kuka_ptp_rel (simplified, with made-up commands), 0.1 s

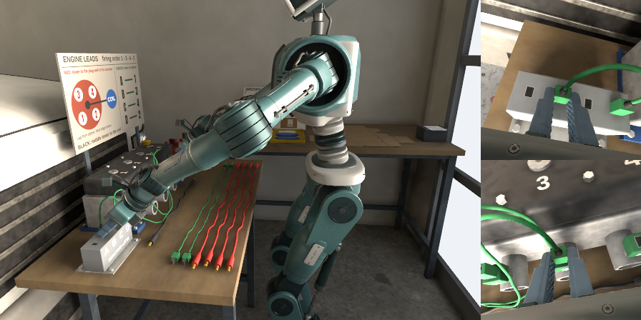R joints 54 18 -81 98 11 -81 80, 527 -21 138, 72 0 -70, -1 -100 -1, 17. L joints 62 62 -95 89 24 -28 71, 571 371 90, 72 -1 -69, 0 -100 1, 17. Torso joints 448. Base. Camera 118 1041 512, 13 -94 -31, -99 -13 -2

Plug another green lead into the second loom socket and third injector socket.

R: PTP_REL {A1 -0.07, A2 0.17, A3 -0.01, A4 0.55, A5 -0.09, A6 -0.36, A7 0.10}
R: GRIP(0.0)
L: PTP_REL {A1 -0.10, A2 0.33, A3 0.14, A4 0.58, A5 -0.28, A6 -0.24, A7 0.20}
L: GRIP(0.0)
